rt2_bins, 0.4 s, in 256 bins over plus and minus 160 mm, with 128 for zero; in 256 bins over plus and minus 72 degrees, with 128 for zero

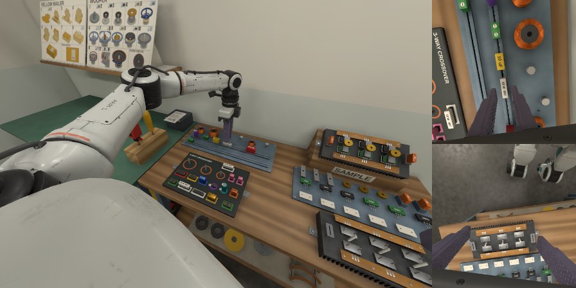R 392 -202 235, 0 0 -100, 0 100 0, 128. L 581 373 56, -1 -1 -100, 96 29 -1, 27. Base. Head 41 40. Camera 134 56 473, 58 50 -64, 66 -75 0

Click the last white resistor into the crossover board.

0 128 128 128 128 128 128 0 128 128 121 128 128 128 201 128 128 128 128 128
